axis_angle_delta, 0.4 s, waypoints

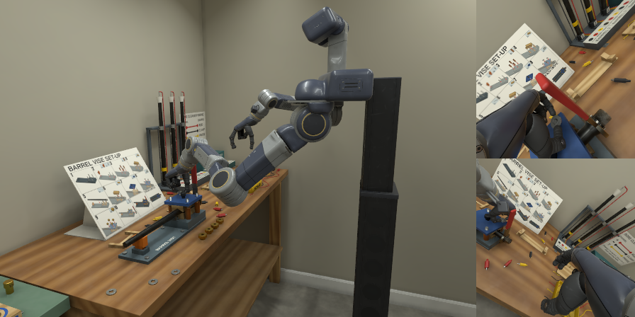R 443 -185 275, 0 0 -100, 100 0 0, 69, tips 15 5 125, 24 89 126, 6 89 126, -10 40 66, -21 39 59. L 620 74 113, 0 0 -100, -98 21 0, 12, tips 17 -28 107, 18 -64 108, 6 -45 63, -10 -43 56, -22 -41 51. Base. Camera -58 1120 501, 37 -91 -20, -93 -37 -2

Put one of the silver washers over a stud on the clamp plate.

right position: 0.0 0.0 0.0; thumb: 0.0 0.0 0.0; index: 0.0 0.0 0.0; middle: 0.0 0.0 0.0; ring: 0.0 0.0 0.0; little: 0.0 0.0 0.0
left position: 0.0 -0.1 -0.6; gripper: 0.0; thumb: 0.0 -0.4 -0.2; index: 0.1 0.6 -0.3; middle: 0.0 0.1 0.0; ring: 0.0 0.0 0.0; little: 0.1 0.1 0.1
base: 0.0 0.0 0.0
